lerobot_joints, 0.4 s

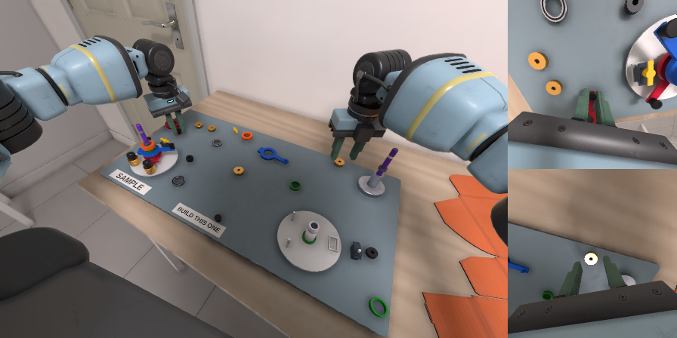R joints 124 -1 -90 38 -89 91 17, 666 -40 48, 0 0 -100, 38 -92 0, 39. L joints 123 52 -91 66 90 -88 71, 615 444 28, 1 0 -100, -83 55 -1, 13. Torso joints 310. Base. Head 22 47. Camera 216 29 410, 63 26 -73, 38 -93 0
{"right_j1.pos": 124.3, "right_j2.pos": -1.4, "right_j3.pos": -89.7, "right_j4.pos": 38.4, "right_j5.pos": -89.4, "right_j6.pos": 90.8, "right_j7.pos": 17.4, "right_grip.pos": 36, "left_j1.pos": 122.9, "left_j2.pos": 51.8, "left_j3.pos": -90.9, "left_j4.pos": 66.4, "left_j5.pos": 90.4, "left_j6.pos": -88.0, "left_j7.pos": 71.1, "left_grip.pos": 12, "t1.pos": 310.1, "forward.pos": 0.0, "left.pos": 0.0, "turn_left.pos": 0.0, "pan.pos": 22.1, "tilt.pos": 47.0}

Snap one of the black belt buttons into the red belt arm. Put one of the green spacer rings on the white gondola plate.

{"right_j1.pos": 124.2, "right_j2.pos": -3.1, "right_j3.pos": -89.8, "right_j4.pos": 35.2, "right_j5.pos": -89.5, "right_j6.pos": 90.8, "right_j7.pos": 15.8, "right_grip.pos": 36, "left_j1.pos": 121.8, "left_j2.pos": 51.5, "left_j3.pos": -91.3, "left_j4.pos": 65.6, "left_j5.pos": 90.4, "left_j6.pos": -87.2, "left_j7.pos": 70.7, "left_grip.pos": 6, "t1.pos": 309.7, "forward.pos": -0.1, "left.pos": 0.1, "turn_left.pos": 0.0, "pan.pos": 22.0, "tilt.pos": 47.1}
